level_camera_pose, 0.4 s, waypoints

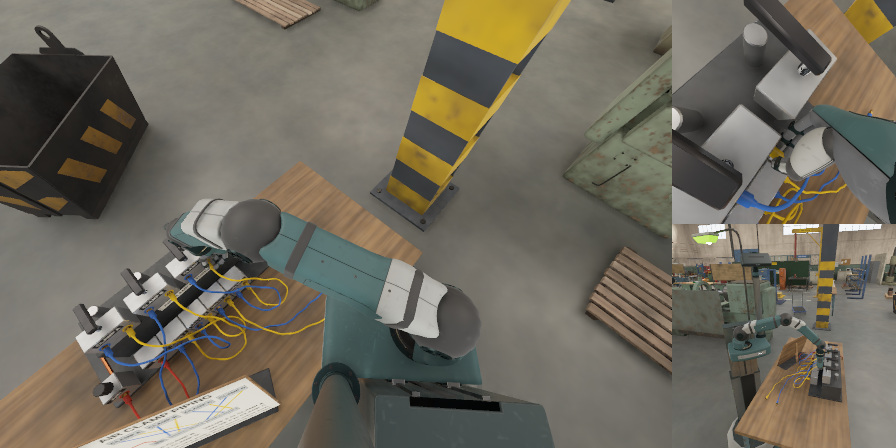R -418 810 258, -42 80 -42, 58 60 55, 8, tips 13 35 123, 22 60 126, 4 57 125. Base. Head 3 63. Camera 1811, 0 89 45, 100 0 0
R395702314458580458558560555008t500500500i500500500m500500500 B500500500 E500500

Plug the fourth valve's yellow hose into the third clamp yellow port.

R395702314458580458558560556030t502488501i499510500m501513501
